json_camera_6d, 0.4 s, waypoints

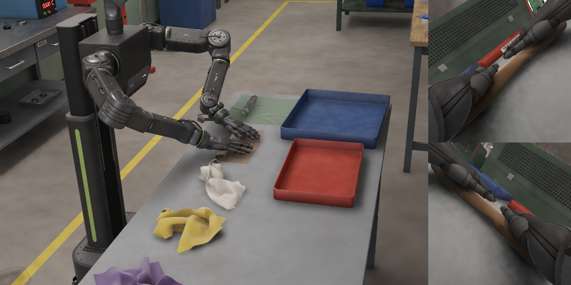R 56 56 2133, 40 77 50, 92 -35 -19, 25, tips 47 87 63, 22 120 81, 3 129 85, -14 117 87, -33 102 73. L 91 11 2227, 26 96 11, -75 13 65, 25, tips 47 -87 63, 23 -120 81, 3 -129 86, -15 -122 82, -34 -103 72. Base. Camera 1757, -5 -90 -43
{"right": {"position": [0.056, 0.056, 2.133], "rotation": [-0.025, -0.535, 0.845, 0.917, -0.349, -0.194], "gripper": 0.025, "thumb": [0.047, 0.087, 0.063], "index": [0.022, 0.120, 0.081], "middle": [0.003, 0.129, 0.085], "ring": [-0.014, 0.117, 0.087], "little": [-0.033, 0.102, 0.073]}, "left": {"position": [0.091, 0.011, 2.227], "rotation": [-0.605, 0.253, -0.755, -0.753, 0.128, 0.646], "gripper": 0.025, "thumb": [0.047, -0.087, 0.063], "index": [0.023, -0.120, 0.081], "middle": [0.003, -0.129, 0.086], "ring": [-0.015, -0.122, 0.082], "little": [-0.034, -0.103, 0.072]}, "base": [0.000, 0.000, 0.000]}

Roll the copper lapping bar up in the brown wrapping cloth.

{"right": {"position": [0.077, 0.060, 2.127], "rotation": [-0.024, -0.530, 0.848, 0.919, -0.346, -0.190], "gripper": 0.025, "thumb": [0.046, 0.087, 0.064], "index": [0.022, 0.119, 0.082], "middle": [0.003, 0.129, 0.086], "ring": [-0.014, 0.122, 0.081], "little": [-0.033, 0.104, 0.071]}, "left": {"position": [0.111, 0.014, 2.220], "rotation": [-0.602, 0.257, -0.756, -0.754, 0.129, 0.644], "gripper": 0.026, "thumb": [0.046, -0.086, 0.064], "index": [0.023, -0.121, 0.081], "middle": [0.003, -0.129, 0.086], "ring": [-0.015, -0.121, 0.082], "little": [-0.033, -0.103, 0.071]}, "base": [0.000, 0.001, 0.001]}
